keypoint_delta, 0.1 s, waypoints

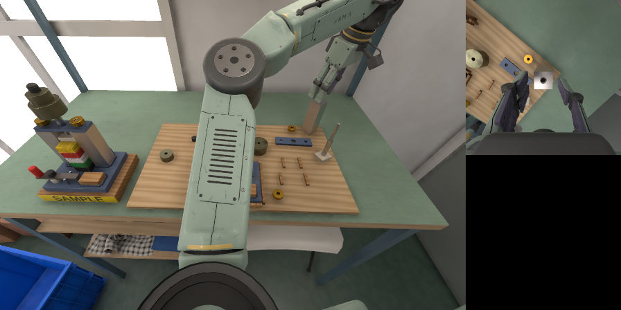R 269 288 530, -11 99 13, 80 0 60, 51. Base. Head -17 47. Camera 454, 0 73 68, 100 0 0

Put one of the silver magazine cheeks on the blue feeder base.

R501537499500499501500499500 B500500500 E501500
